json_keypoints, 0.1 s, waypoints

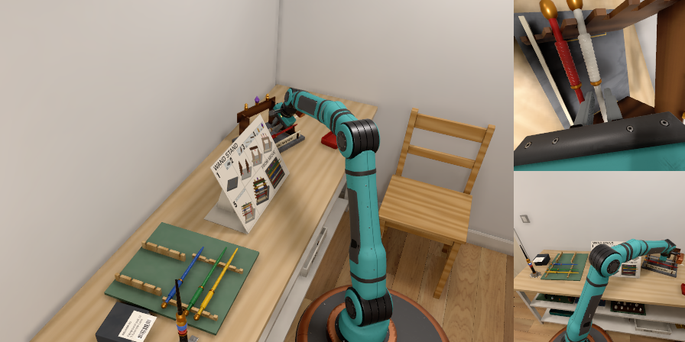R 712 -609 854, 47 -17 -87, 82 -29 50, 19. Camera -17 1121 2004, 34 -72 -60, -90 -44 2
{"arm": {"points": [655.9, -589.4, 958.4, 696.3, -603.8, 844.5, 728.5, -615.1, 864.2]}}

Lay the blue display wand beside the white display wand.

{"arm": {"points": [637.1, -578.4, 982.1, 678.2, -592.5, 868.5, 710.3, -603.9, 888.3]}}
